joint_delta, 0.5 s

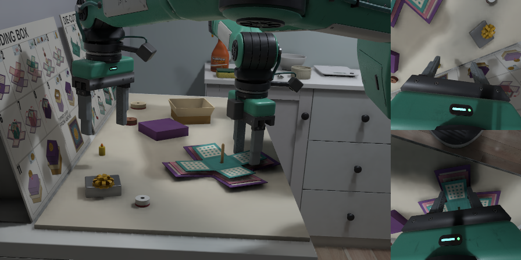R joints 85 -2 -97 102 -97 85 -106, 397 149 874, 1 0 -100, -52 86 -1, 54. L joints 102 39 -108 87 99 -80 15, 664 243 945, 0 0 -100, 50 87 0, 77. Torso joints 596. Camera 398 1105 1213, 10 -95 -30, -99 -12 4

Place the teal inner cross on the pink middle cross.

R496499496498495496500499
